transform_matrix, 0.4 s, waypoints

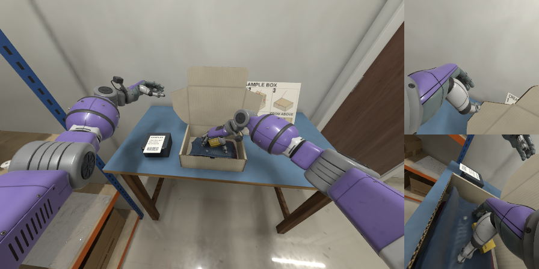R 612 -115 53, 2 2 -100, 49 87 3, 96, tips 15 -13 123, 21 105 125, 4 106 125, -13 106 122. L 784 115 275, 20 -92 -35, -98 -16 -14, 42, tips 15 -18 124, 21 -75 126, 4 -76 125, -12 -76 122. Base. Head -6 41. Camera 166 -9 532, 75 -8 -65, -10 -99 0
right matrix: -0.871 0.490 0.022 0.612 0.491 0.871 0.017 -0.115 -0.011 0.026 -1.000 0.053; gripper: 0.096; thumb: 0.015 -0.013 0.123; index: 0.021 0.105 0.125; middle: 0.004 0.106 0.125; ring: -0.013 0.106 0.122
left matrix: -0.072 -0.977 0.202 0.784 -0.368 -0.162 -0.916 0.115 0.927 -0.140 -0.348 0.275; gripper: 0.042; thumb: 0.015 -0.018 0.124; index: 0.021 -0.075 0.126; middle: 0.004 -0.076 0.125; ring: -0.012 -0.076 0.122
base: 0.000 0.000 0.000
head: -0.105 0.714

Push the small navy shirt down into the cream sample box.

right matrix: -0.871 0.491 0.018 0.624 0.491 0.871 0.013 -0.117 -0.010 0.020 -1.000 0.051; thumb: 0.015 -0.012 0.123; middle: 0.003 0.108 0.126
left matrix: -0.074 -0.977 0.201 0.783 -0.374 -0.159 -0.914 0.115 0.924 -0.143 -0.354 0.275; thumb: 0.015 -0.019 0.124; index: 0.021 -0.076 0.126
head: -0.102 0.714
